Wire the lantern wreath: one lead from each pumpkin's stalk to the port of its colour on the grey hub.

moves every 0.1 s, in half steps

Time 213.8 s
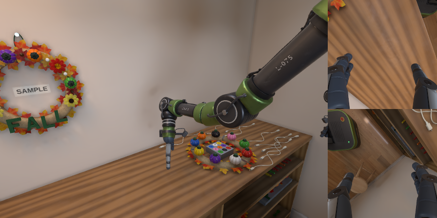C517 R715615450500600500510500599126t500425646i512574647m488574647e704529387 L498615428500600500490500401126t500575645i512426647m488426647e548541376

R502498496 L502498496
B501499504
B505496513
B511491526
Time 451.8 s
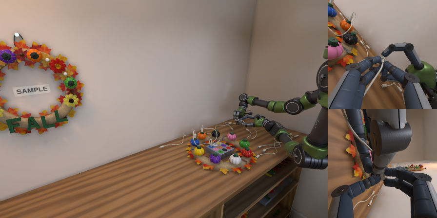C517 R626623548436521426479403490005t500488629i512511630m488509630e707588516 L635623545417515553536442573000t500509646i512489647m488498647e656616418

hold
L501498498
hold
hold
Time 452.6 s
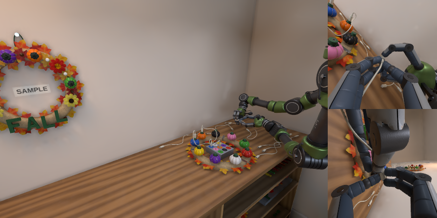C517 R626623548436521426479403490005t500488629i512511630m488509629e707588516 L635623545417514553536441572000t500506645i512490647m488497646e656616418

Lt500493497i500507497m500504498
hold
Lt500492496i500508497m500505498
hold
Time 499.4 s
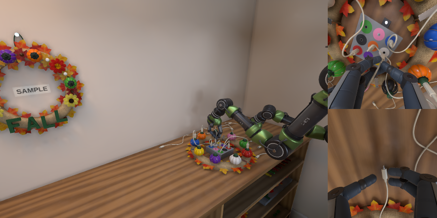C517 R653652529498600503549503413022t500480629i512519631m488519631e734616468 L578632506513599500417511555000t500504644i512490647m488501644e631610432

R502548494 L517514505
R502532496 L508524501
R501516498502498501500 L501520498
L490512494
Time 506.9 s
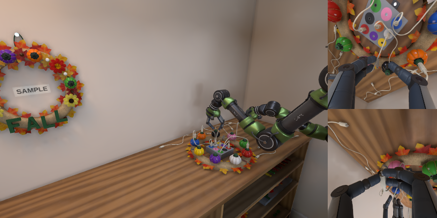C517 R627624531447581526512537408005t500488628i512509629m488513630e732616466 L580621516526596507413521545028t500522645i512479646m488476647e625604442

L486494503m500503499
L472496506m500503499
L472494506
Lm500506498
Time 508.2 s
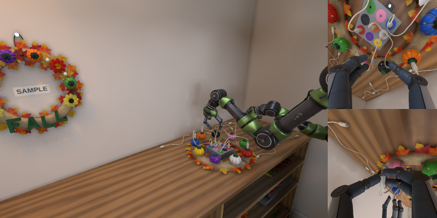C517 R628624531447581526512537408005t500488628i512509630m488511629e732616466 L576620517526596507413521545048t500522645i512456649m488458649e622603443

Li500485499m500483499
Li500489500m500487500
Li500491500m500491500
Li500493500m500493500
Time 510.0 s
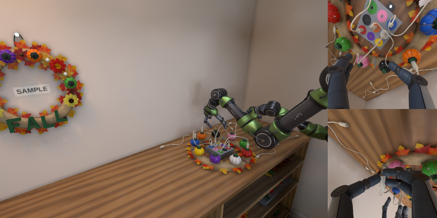C517 R628624531447581526512537408005t500488628i512509630m488511629e732616466 L577619516526596507413521545079t500522645i512426647m488426646e622603443

L506484496
L505482498
L505484498
L505482498
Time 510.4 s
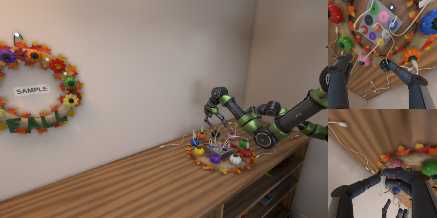C517 R628624531447581526512537408005t500488628i512509630m488511629e732616466 L577616516526596507413521545079t500522645i512426647m488426646e622602444

L506482496
L506482496
L506482496
L505486498
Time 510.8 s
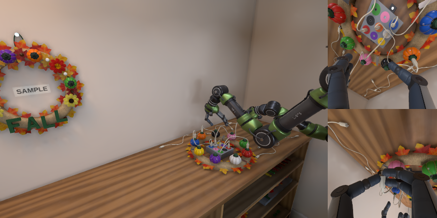C517 R628624531447581526512537408005t500488628i512509630m488511629e732616466 L578614516526596507413521545079t500522645i512426647m488426646e622602444

hold
hold
hold
L501508492498502504500t500499500i500502500m500502500
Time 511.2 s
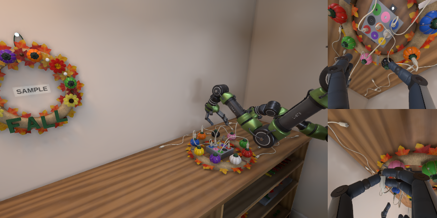C517 R628624531447581526512537408005t500488628i512509630m488511629e732616466 L578613516526596507413521545079t500522645i512426647m488426646e622602444

L502516486500506506500t500498500i500510500m500511500
L501524481499508508500i500512500m500512500
L500524478499508508500i500511500m500512500
L500526478497508507500i500511500m500511500
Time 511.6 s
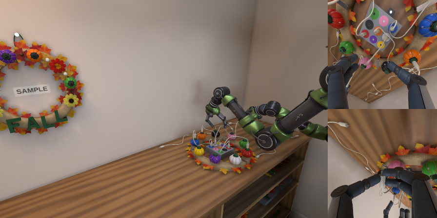C517 R628624531447581526512537408005t500488628i512509630m488511629e732616466 L578617513523597505414518548063t500520645i512440647m488440647e624604442

L500524478497508507500i500511500m500512500
L500524480497506507500i500511500m500512500
L500522480499506508500i500511500m500512500
L501522483499506508500i500511500m500512500
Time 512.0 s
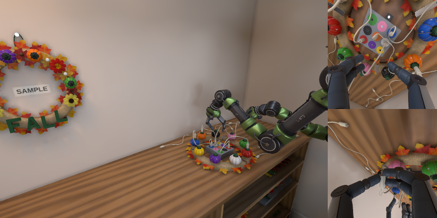C517 R628624531447581526512537408005t500488628i512509630m488511629e732616466 L578620510519598503415515551049t500520645i512453647m488454647e626606439

L501520483499506508500i500511500m500512500
Rt500509495i500494497m500491496 L500518485498506506500i500512500m500512500
L501518487498506506500i500512500m500512500
L501516487498506506500i500512500m500512500
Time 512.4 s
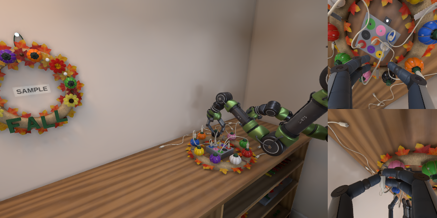C517 R628624531447581526512537408005t500489628i512509630m488511630e732616466 L577624508516599501416513553035t500520645i512467647m488468647e628608436

L501514487i500512500m500512500
L500512489498504504500i500512500m500511500
L500510489498504504500t500493498i500504498m500504498
L501508492t500500501i500503500m500503500
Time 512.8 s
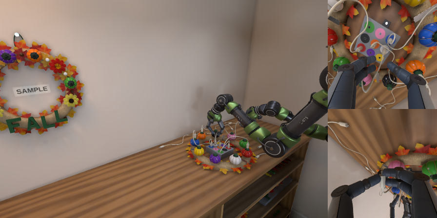C517 R628624531447581526512537408005t500489628i512509630m488511630e732616466 L577626506514599500417511555022t500517644i512478646m488479646e629609434

L500506494t500496499i500505499m500504499
L502502496501500503500t500490496i500512497m500511497
Lt500500499i500501500m500501500
Lt500506502i500499501m500498501
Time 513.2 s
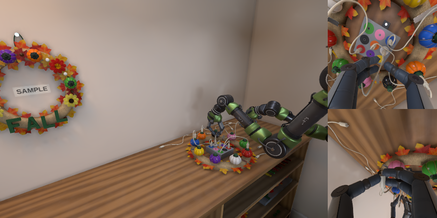C517 R628624531447581526512537408005t500489628i512509630m488511630e732616466 L577627506513599500417510555012t500513643i512484645m488484645e629609434

Li500496502
hold
hold
L503512499500496500500t500499500i500501500m500501500
L503526499498492499500t500499500
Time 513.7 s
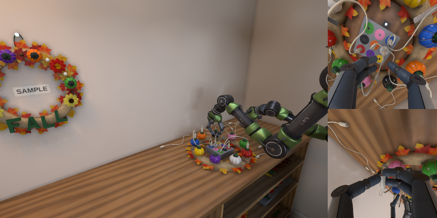C517 R628624531447581526512537408005t500489628i512509630m488511630e732616466 L577627506513599500417510555022t500520646i512481647m488481646e630609433

L503536499498490499500
L502536501498490499500
L502534501500490500500
L502530501500490500500
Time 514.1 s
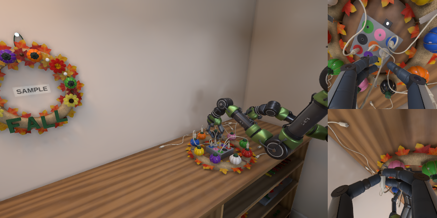C517 R628624531447581526512537408005t500489628i512509630m488511630e732616466 L577632506513599500415511551020t500519646i512482647m488482646e631610432

L503524499
L503516499500494500500
L503508499
hold
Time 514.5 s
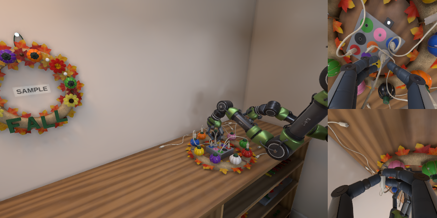C517 R628624531447581526512537408005t500489628i512509630m488511630e732616466 L577636506513599501413511547020t500519646i512482647m488482646e632610431

hold
hold
Lt500495500i500504500m500503500
L502500501i500505500m500504500
Lt500495500i500505500
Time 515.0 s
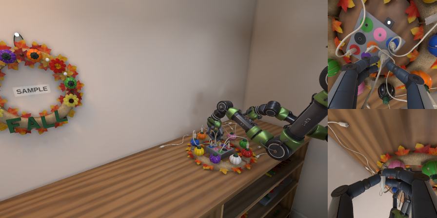C517 R628624531447581526512537408005t500489628i512509630m488511630e732616466 L577636506513599501412511547014t500516646i512485647m488484646e632610431

Lt500495500i500505500m500504500
Lt500495500i500505500m500504500
Lt500495500i500505500m500504501
Lt500495500i500505500m500504500
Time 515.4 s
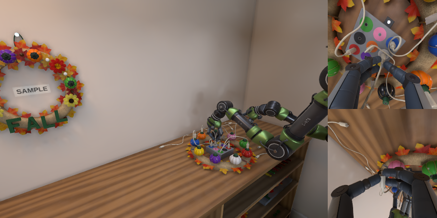C517 R628624531447581526512537408005t500489628i512509630m488511630e732616466 L577636506513599501412511547004t500510646i512490647m488489647e632610432

Lt500495500i500500499m500505500
L501498498t500498500m500505500
Lt500500499i500499499m500505500
Lt500490495i500510497m500506497
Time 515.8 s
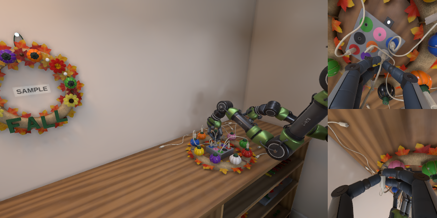C517 R628624531447581526512537408005t500489628i512509630m488511630e732616466 L577636506513599501412511547000t500508646i512489647m488493647e632610432

Lt500481489i500518493m500512493
Lt500475484i500523489m500516490
Lt500476485
hold
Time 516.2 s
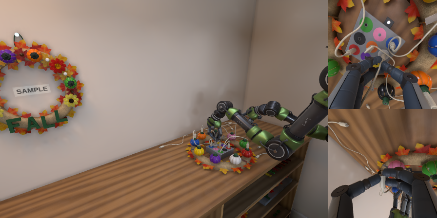C517 R628624531447581526512537408005t500489628i512509630m488511630e732616466 L577636506513599501412511547000t500505644i512490647m488498644e632610431

Lt500482490i500518492m500508496
Lt500487493i500514494m500503498
Lt500490495i500511495m500501499
L503498499
L501504498
L502512496
L502520496
L502528496t500487494i500514495m500505498
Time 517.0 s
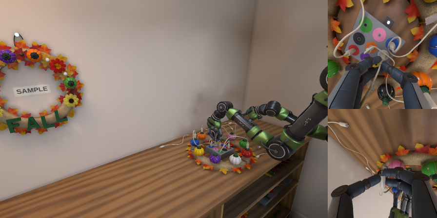C517 R628624531447581526512537408005t500489628i512509630m488511630e732616466 L577637506513599501412511547000t500504644i512490646m488497644e632611431

L502528496t500485492i500516494m500507497
L501520498500500500500t500483491i500518493m500509496
Rt500508496m500490494 L503510497t500481489i500520492m500511495
L503502497t500479487i500522490m500512493
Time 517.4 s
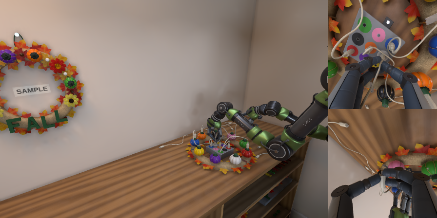C517 R628624531447581526512537408005t500489628i512509630m488511630e732616466 L577638506512599501412510547000t500504644i512490646m488499644e632611431

L503496497t500477486i500523490m500513493
L503492497m500512493
L503490497i500523489
hold
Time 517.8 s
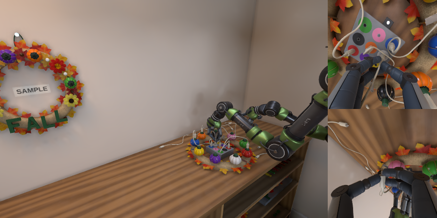C517 R627624531447581526512537408005t500488628i512509630m488511630e732617466 L577637506513599501412511547000t500503644i512489647m488500643e632611431

Lt500483490i500519491m500508496
Lt500488494i500515494m500503498
hold
Lt500491496i500512495m500502499
hold
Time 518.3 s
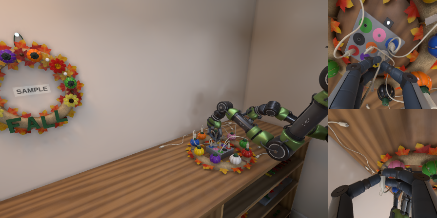C517 R628624531447581526512537408005t500488628i512509630m488511630e732616466 L577637506513599501412511547000t500504644i512490647m488498644e632611431

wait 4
L503492499
L503490499
hold
Lt500488494i500514494m500505498
Lt500489494m500504498
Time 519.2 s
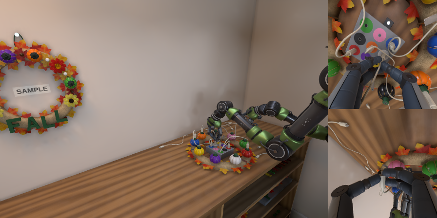C517 R628624531447581526512537408005t500488628i512509630m488511630e732616466 L577636506513599501412511547000t500503644i512491647m488497644e632611431

Lt500491495i500512495m500503498
hold
hold
hold
hold
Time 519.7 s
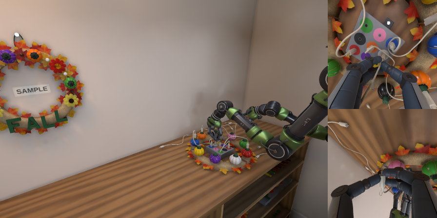C517 R628624531447581526512537408005t500488628i512509630m488511630e732616466 L577636506513599501412511547000t500503644i512491647m488497644e632610431

L501498498
hold
hold
hold
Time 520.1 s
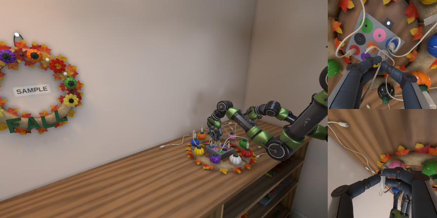C517 R628624531447581526512537408005t500488628i512509630m488511630e732616466 L577636506513599501412511547000t500503644i512491647m488497644e632610431

hold
hold
hold
L503498499
hold
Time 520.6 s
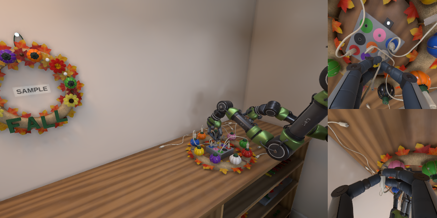C517 R628624531447581526512537408005t500488628i512509630m488511630e732616466 L577636506513599501412511547000t500503643i512491647m488497644e632610431

hold
hold
hold
hold
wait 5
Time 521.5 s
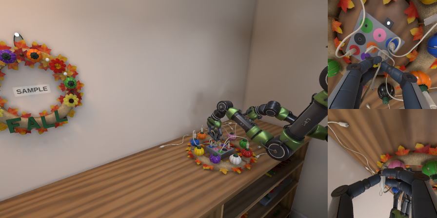C517 R628624531447581526512537408005t500488628i512509630m488511630e732616466 L577636506513599501412511547000t500503643i512491647m488497644e632611431

hold
hold
Lt500492496i500511495m500504499
Lt500498498i500506497m500499500
Lt500508501i500498499m500492502
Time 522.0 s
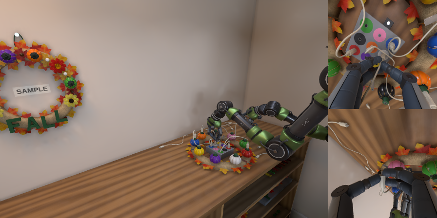C517 R628624531447581526512537408005t500488628i512509630m488511630e732616466 L577636506513599501412511547000t500503644i512490647m488497644e632611431

Lt500514502i500493500m500487503
Lt500514502i500493500
Li500494500
Lt500503500i500498500m500497500
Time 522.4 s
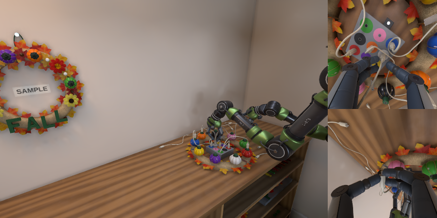C517 R628624531447581526512537408005t500488628i512509630m488511630e732616466 L577636506513599501412511547016t500518645i512484647m488485647e632610431

hold
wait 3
L503502499
L501504498
L501506498
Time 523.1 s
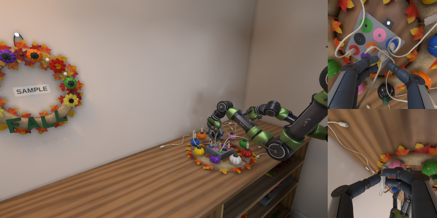C517 R628624531447581526512537408005t500488628i512509630m488511630e732616466 L577636506513599501412511547017t500518645i512484647m488484647e632611431

L501504498
hold
hold
L503500499
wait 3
L503498499t500496500i500505500m500505500
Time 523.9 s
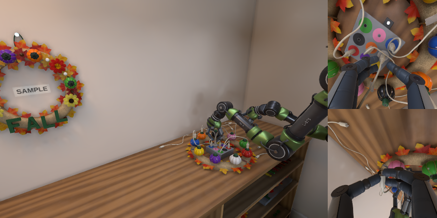C517 R628624531447581526512537408005t500488628i512509630m488511630e732616466 L577637506513599501412511547017t500518645i512484647m488484647e632611431

hold
Lt500496500i500505500m500505500
Lt500496500i500505500m500505500
L503498499t500496500i500505500m500505500
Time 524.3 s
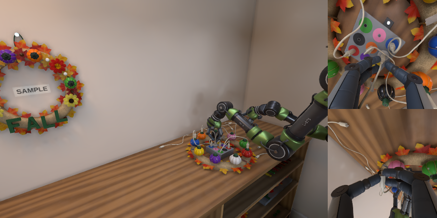C517 R628624531447581526512537408005t500488628i512509630m488511630e732616466 L577637506513599501412511547007t500513645i512489647m488489647e632611431

Lt500496500i500501500m500505500
L503498499t500496500m500505500
Lt500496500
Lt500495500
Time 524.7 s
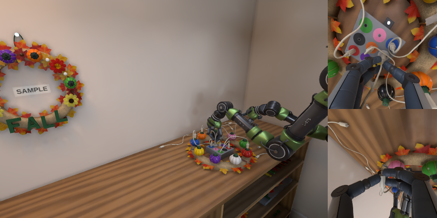C517 R628624531447581526512537408005t500488628i512509630m488511630e732616466 L577637506513599501412511547000t500509645i512489647m488495647e632611431

Lt500496498i500506498m500504498
Lt500495498i500508498m500505498
Lt500494497i500509497m500505498
Li500509497m500505498
Lt500493497m500505498
Lt500492496i500509496
